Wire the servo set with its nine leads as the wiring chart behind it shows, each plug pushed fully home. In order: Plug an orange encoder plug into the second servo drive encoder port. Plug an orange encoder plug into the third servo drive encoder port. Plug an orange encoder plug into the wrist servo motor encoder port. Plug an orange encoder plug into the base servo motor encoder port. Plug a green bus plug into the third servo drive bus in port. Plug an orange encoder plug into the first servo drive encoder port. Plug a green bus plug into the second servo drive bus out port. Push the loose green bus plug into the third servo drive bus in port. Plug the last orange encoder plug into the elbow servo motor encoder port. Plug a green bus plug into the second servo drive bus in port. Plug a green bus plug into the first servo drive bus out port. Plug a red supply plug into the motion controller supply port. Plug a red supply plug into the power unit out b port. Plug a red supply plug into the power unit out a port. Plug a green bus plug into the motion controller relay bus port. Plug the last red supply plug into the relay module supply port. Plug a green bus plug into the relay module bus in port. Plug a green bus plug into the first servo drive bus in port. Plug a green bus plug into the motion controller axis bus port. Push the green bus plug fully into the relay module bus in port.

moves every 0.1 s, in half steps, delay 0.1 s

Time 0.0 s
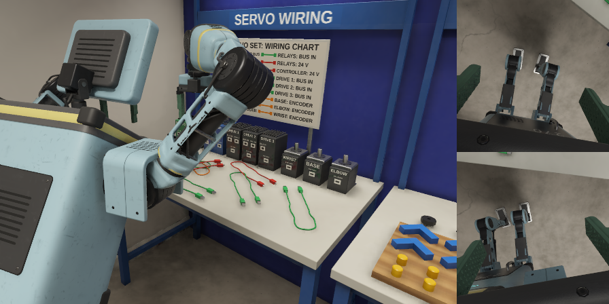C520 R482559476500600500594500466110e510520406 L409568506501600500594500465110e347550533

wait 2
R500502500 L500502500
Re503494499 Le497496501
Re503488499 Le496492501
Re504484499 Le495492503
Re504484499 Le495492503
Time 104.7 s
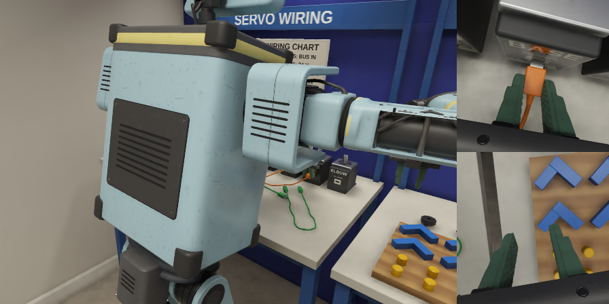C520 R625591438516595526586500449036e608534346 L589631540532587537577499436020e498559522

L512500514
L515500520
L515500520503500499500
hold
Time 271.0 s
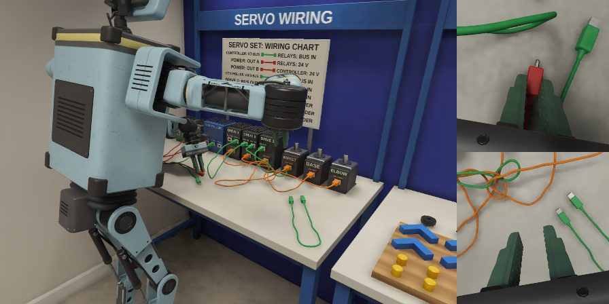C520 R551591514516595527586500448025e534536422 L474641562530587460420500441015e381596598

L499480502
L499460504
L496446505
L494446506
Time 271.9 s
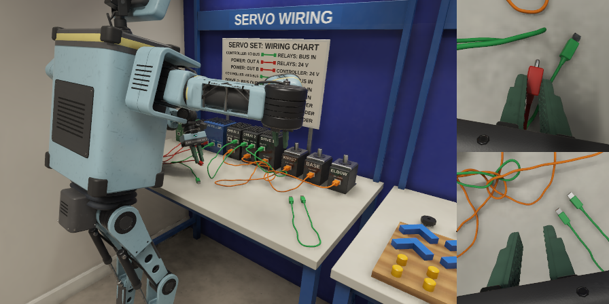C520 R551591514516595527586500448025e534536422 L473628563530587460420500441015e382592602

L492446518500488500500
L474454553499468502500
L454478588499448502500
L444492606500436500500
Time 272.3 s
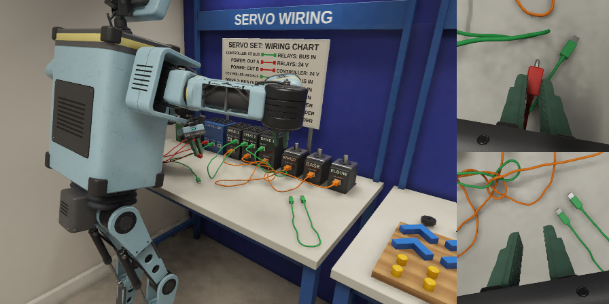C520 R551591514516595527586500448025e534536422 L471620569534587464427500431015e378590605

L444496608500434500500
L445500608500436500500
L445500610500434500500
L441500609500434500500
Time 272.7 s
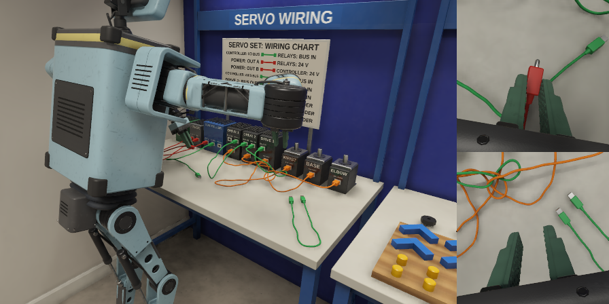C520 R551591514516595527586500448025e534536422 L458619593547587484469499405015e357588607

L441498609502436501500
L441498609502436501500
L439500608500434500500
L437500610500434500500
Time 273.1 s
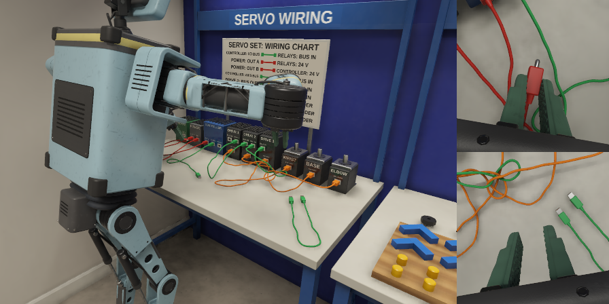C520 R551591514516595527586500448025e534536422 L445619617549587508518499402015e342584607

L437498610502434501500
L441504609502436501500
L450510606502442501500
L477526589502458501500
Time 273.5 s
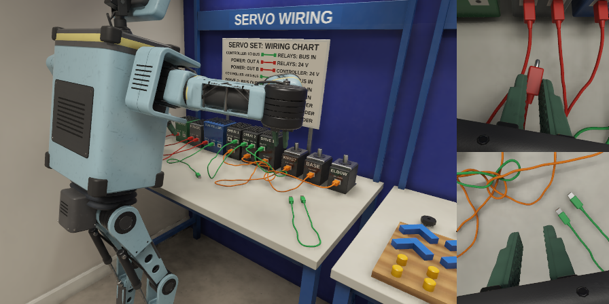C520 R551591514516595527586500448025e534536422 L431619641539586531563499422015e335582605

L505540569500476500500
L520548549
L524540535
L518524516
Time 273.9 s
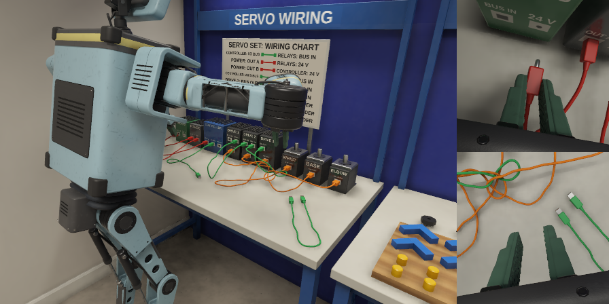C520 R551591514516595527586500448025e534536422 L430627657532587539578499438015e341585606

L508508502502500501500
hold
hold
L500500500
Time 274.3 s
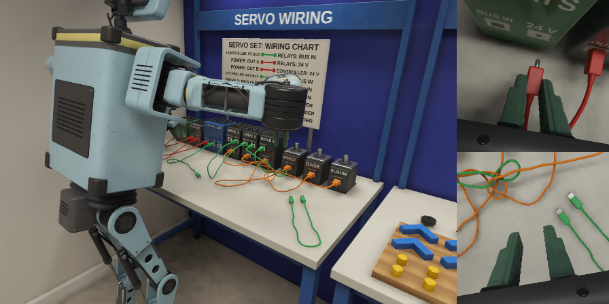C520 R551591514516595527586500448025e534536422 L432630660531586539579500438015e344587605

hold
hold
hold
L502500513498502499500
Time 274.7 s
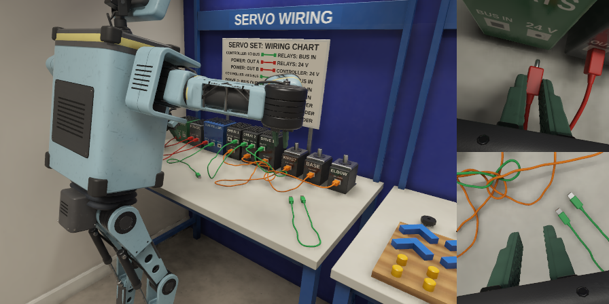C520 R551591514516595527586500448025e534536422 L432630660531586539578500438015e344587605

L506500525497502501500
L511500525
L513502517500502500500
L512500514
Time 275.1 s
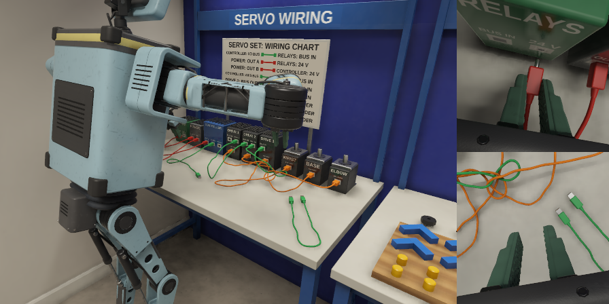C520 R551591514516595527586500448025e534536422 L434630664531587538578499437015e347586607

L508500513
L509500511
L508500513
L511500516
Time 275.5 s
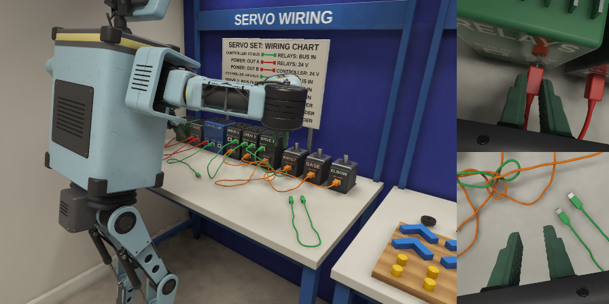C520 R551591514516595527586500448025e534536422 L436630666532587538577499436015e350586608

L515502520
L513502519
hold
L502502507
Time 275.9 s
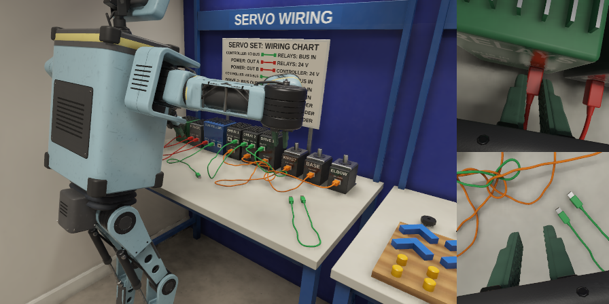C520 R551591514516595527586500448025e534536422 L437630667531588537577499437015e353586608

L497500501
L498500499
L498500499
hold
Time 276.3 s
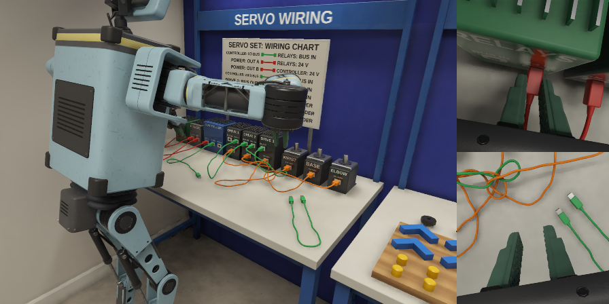C520 R551591514516595527586500448025e534536422 L437630667532587538577499436015e352586608

hold
L498500499500500500514
L498500499500500500510
hold
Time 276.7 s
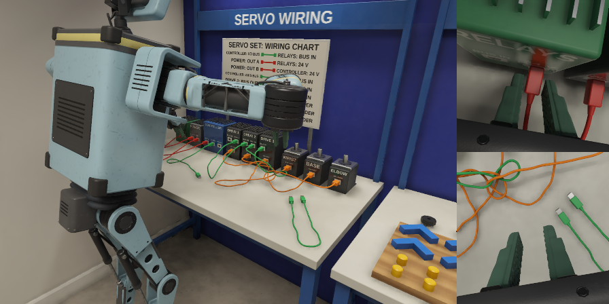C520 R551591514516595527586500448025e534536422 L436630667532587538577499436027e352586608

hold
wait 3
Le513520485
L502498501e524536472
Le527540469
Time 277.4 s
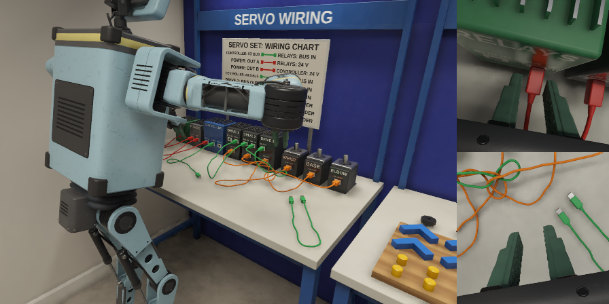C520 R551591514516595527586500448025e534536422 L436630668532587538577499437025e352588607

Le529536470
Le531536468
Le534532467
L502500501e538530466
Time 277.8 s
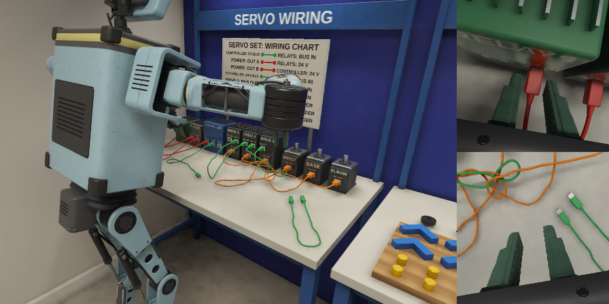C520 R551591514516595527586500448025e534536422 L436630667532587537577499436025e359596600

L501498503e532522475
L500502500
hold
hold
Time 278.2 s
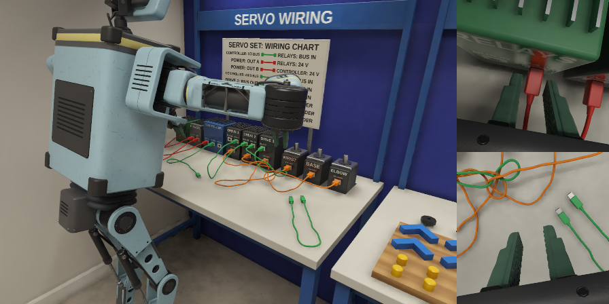C520 R551591514516595527586500448025e534536422 L436630667532587537577499436025e364600595

hold
hold
L494476492500500500509
L485452482
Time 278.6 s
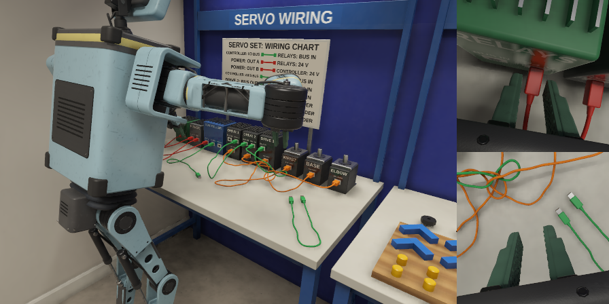C520 R551591514516595527586500448025e534536422 L436630667532587537577499437025e364600595

L472434463
L468430443500504500500
L486444420500524500500
L513468401499544502500
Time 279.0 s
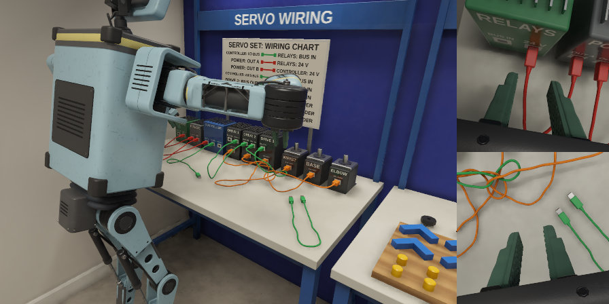C520 R551591514516595527586500448025e534536422 L431615658534587537575499434034e358601594

L535492394499556502500
L546506397497562501500
L551512397498564499500
L549512396498562499500
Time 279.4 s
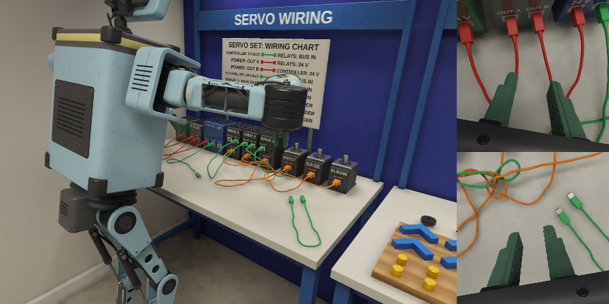C520 R551591514516595527586500448025e534536422 L438613635545587520541500409034e353602592

L547512395498562499500
L548512398500564500500e522504497
L546510397500564500500e530506497
L546510397498562499500
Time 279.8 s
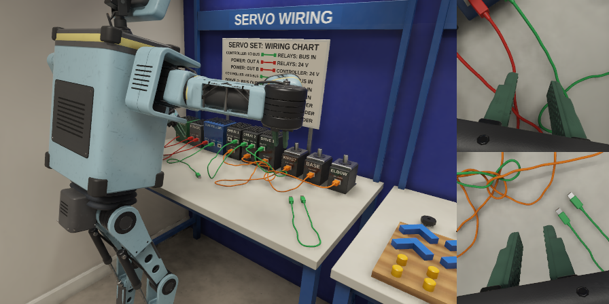C520 R551591514516595527586500448025e534536422 L449616613549587498495500400034e356602591

L544512399498560499500
L541510400498562499500
L539510399498562499500
L541510400500562500500
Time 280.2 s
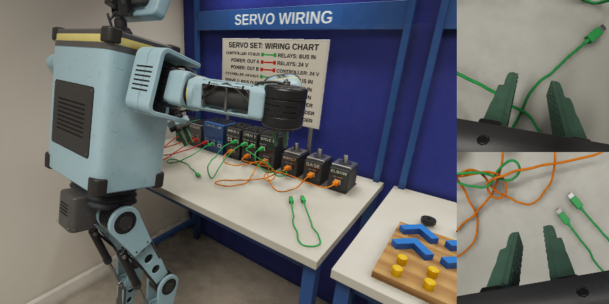C520 R551591514516595527586500448025e534536422 L459618590543587475450500413034e364603591

L541510400500560500500
L538514405500558500500
L532530416498552499500
L528544429498540499500e547506473
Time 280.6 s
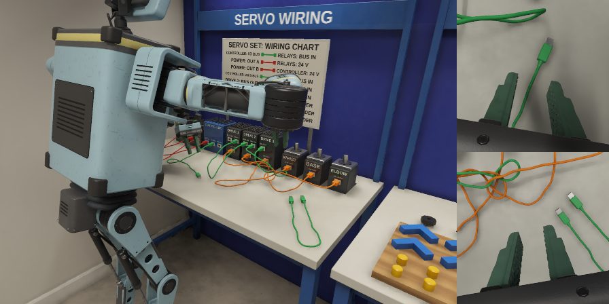C520 R551591514516595527586500448025e534536422 L467621569528587459417500444034e378602591

L518552458500522500500
L508550482
L502532494
hold
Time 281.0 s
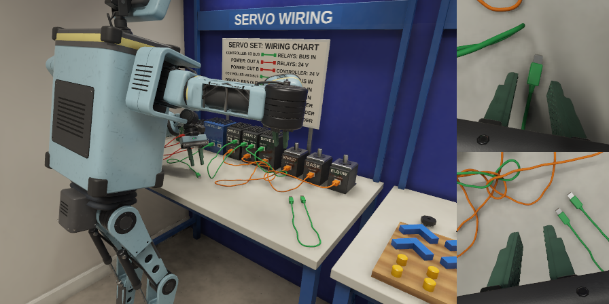C520 R551591514516595527586500448025e534536422 L471632561521587455410500457034e384604586

hold
hold
L500516494
L501532485
L501536485
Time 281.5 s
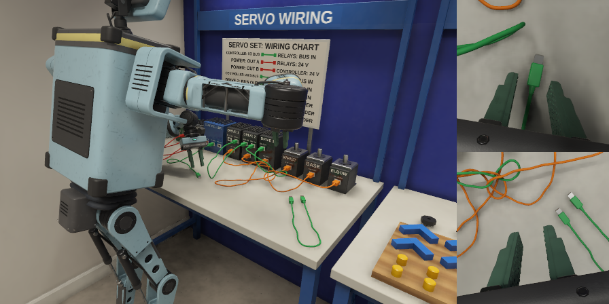C520 R551591514516595527586500448025e534536422 L471634560522587455410500457034e384604585

L503530490
L502520494
L501510498
hold
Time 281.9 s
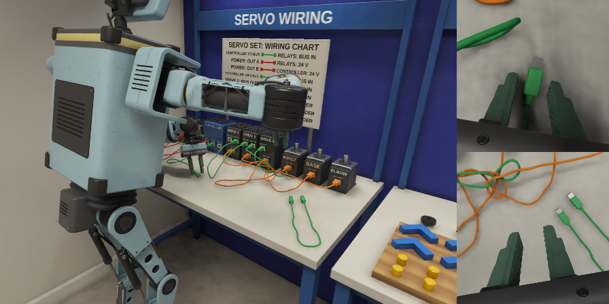C520 R551591514516595527586500448025e534536422 L471640558522587455410500457034e383606583

hold
L500500500498500499466
hold
L499500502500500500500
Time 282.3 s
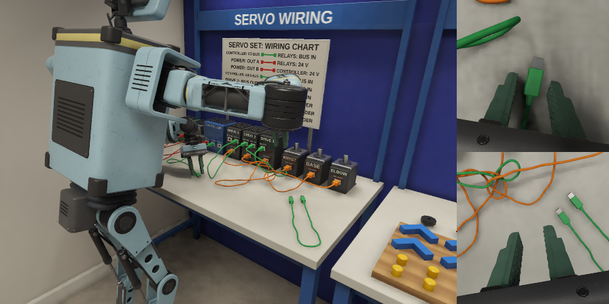C520 R551591514516595527586500448025e534536422 L471641558522586455410500457033e383606583

hold
L500496500
L500478500
L499460502
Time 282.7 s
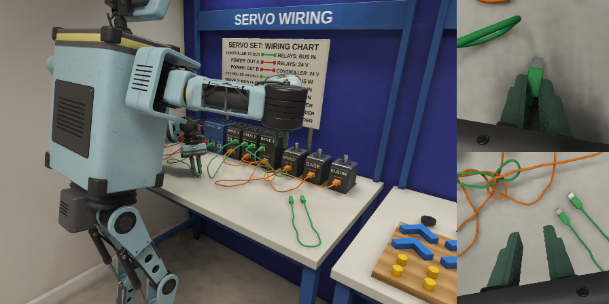C520 R551591514516595527586500448025e534536422 L471640558522586455410500457015e383606583

L498448506
L495446509
L498466506
L499488502
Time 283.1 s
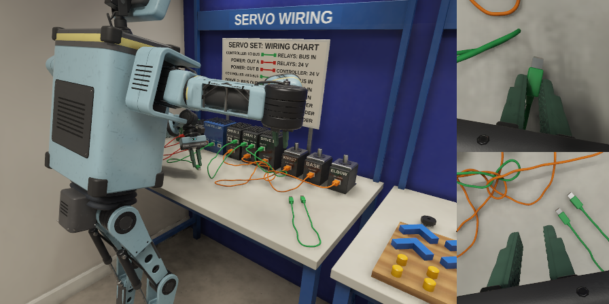C520 R551591514516595527586500448025e534536422 L471630559522586455410500457015e384604586

hold
hold
L485484520498486499500
L467466542495472496500
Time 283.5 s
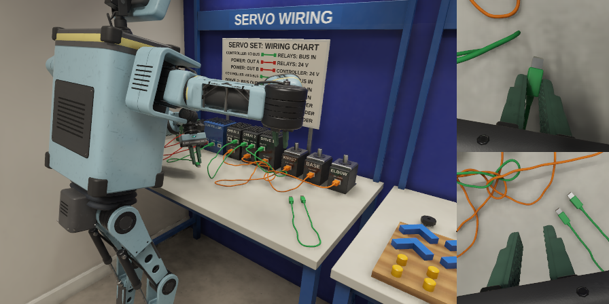C520 R551591514516595527586500448025e534536422 L470628559522586455410500455015e384604586

L450450562491458495500e426508507
L440440575489450494500
L437436582490446492500
L436434586492444491500
